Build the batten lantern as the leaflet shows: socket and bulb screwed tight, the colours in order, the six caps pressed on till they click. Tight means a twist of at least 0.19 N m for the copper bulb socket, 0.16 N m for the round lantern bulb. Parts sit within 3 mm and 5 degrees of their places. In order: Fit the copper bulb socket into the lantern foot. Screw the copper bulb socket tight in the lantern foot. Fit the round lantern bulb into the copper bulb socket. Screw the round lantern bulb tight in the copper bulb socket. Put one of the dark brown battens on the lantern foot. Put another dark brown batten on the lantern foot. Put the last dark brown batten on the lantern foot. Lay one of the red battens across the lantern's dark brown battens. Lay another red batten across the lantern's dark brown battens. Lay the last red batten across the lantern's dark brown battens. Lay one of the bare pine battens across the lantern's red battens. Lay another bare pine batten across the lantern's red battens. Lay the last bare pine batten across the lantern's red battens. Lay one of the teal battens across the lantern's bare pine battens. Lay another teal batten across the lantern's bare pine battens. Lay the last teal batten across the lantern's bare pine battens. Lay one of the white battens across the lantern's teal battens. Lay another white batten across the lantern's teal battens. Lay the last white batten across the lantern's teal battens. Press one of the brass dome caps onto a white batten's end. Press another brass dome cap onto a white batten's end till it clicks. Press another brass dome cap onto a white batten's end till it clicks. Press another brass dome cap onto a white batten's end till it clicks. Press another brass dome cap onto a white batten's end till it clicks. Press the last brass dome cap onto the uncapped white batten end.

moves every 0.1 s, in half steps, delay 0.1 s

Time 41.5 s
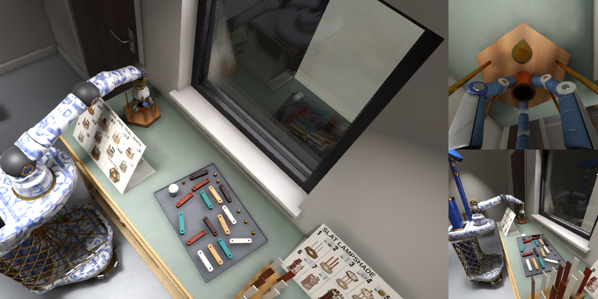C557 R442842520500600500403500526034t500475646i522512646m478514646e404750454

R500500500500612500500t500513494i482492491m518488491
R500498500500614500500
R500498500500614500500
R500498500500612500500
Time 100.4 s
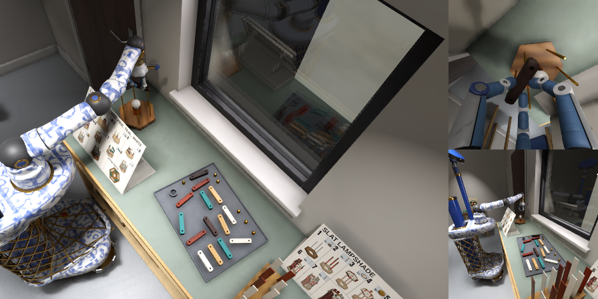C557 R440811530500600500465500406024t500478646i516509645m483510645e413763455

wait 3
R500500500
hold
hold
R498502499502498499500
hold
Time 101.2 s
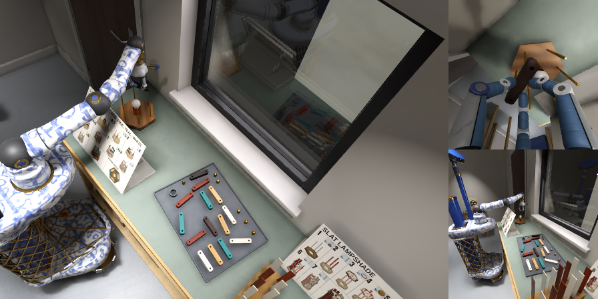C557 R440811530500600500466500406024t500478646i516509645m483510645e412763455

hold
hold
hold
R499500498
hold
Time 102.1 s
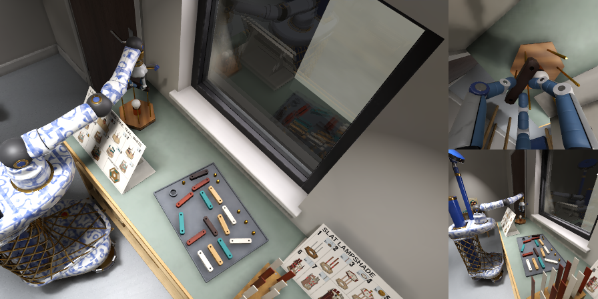C557 R440812530501600501466501406024t500478646i516509645m483510645e414763453

R515484481500550500500
R523494475499572502500
R526500472499582502500e518504480
R529502470500584500500e521510477
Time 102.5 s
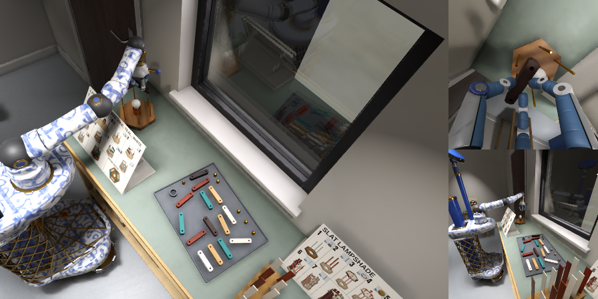C557 R443808526500600501435501424024t500478646i516509645m483510645e416761451

R527502470500584500500
R527502470499582502500
R527502470499582502500
R529502470498584499500e512504476
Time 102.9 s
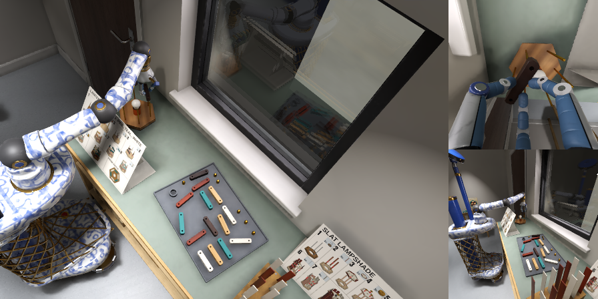C557 R449809519500600501402501478024t500478646i516509645m483510645e420762445

R527502470498584499500e513506481
R526502472499584502500e512506478
R526504472500584500500
R526506472500582500500
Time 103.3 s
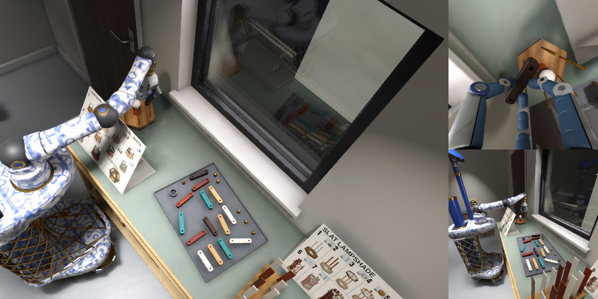C557 R455810513500600500409500541024t500478646i516509645m483510645e423763440

R526506472500582500500
R524506471500584500500e513508483
R524508473500584500500t500505499i496498499m504498499
R523512475499584502500
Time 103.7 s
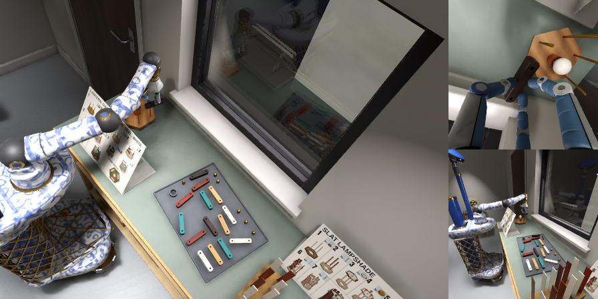C557 R461811507501600500452500588023t500479645i516509645m483509645e426763435

R524512473499584502500
R523514475500582500500t500505499i497497498m504497499e509508482
R523516475498582499500e507514483
R523518475500584500500e509510482
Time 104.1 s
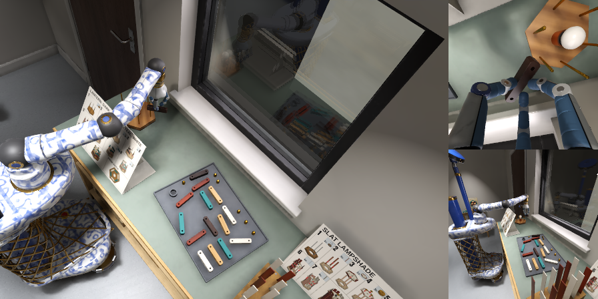C557 R466814501500600500514500599020t500480646i514510645m486510645e428764431

R521518477500584500500e508510479
R521520476500584500500e507512481
R520522478498584499500e504514485
R520524478498582499500e504514485
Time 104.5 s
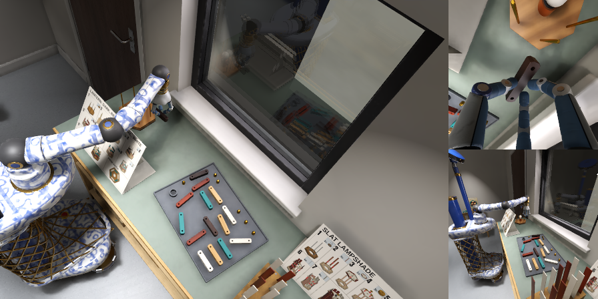C557 R471818496500600500571500571019t500480646i513510645m487510645e430767427

R520526478500582500500e506512485
R518528480501584498500e508514486
R518528480501584498500e508516486
R518526480500584500500e504514485
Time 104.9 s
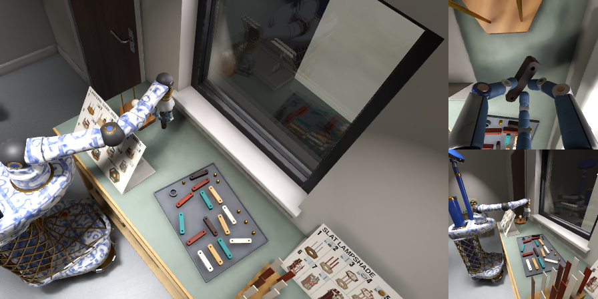C557 R475824491500600500599500514019t500480646i513510645m487510645e431770424

R518528480500584500500e504516491
R518528480501582498500e506516487
R520528478501582498500e506514487
R520526478500582500500e504516493
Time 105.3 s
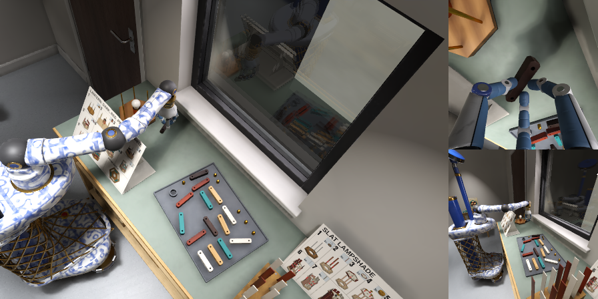C557 R479831487500600500588500452019t500480646i513510645m487510645e432774421

R517526482500578500500
R514524485499568498500
R509516488501550498500
R506508491500530500500
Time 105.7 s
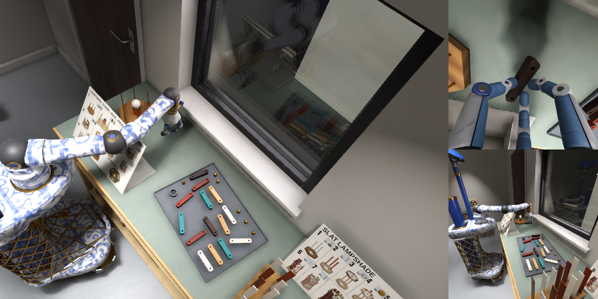C557 R483836482500600499547499412019t500480646i513510645m487510645e432776420

R503504497500514500500
hold
hold
hold
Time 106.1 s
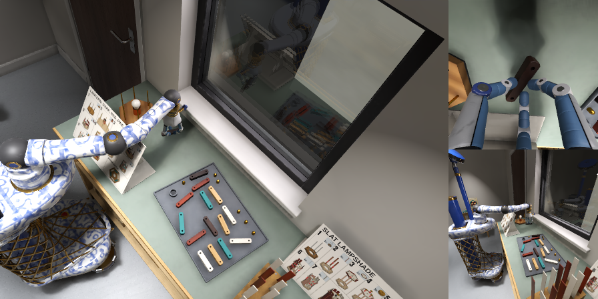C557 R484838481500600500534500406019t500480646i513510645m487510645e432777419

B500499500
B500493500
B500485500
B499478500
R501500498 B499472499
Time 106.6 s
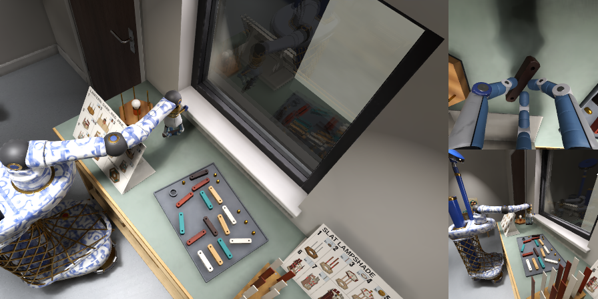C557 R486838479500600500534500406019t500480646i513510645m487510645e435777417

B499465499
B499459499
B499454499
B499450500
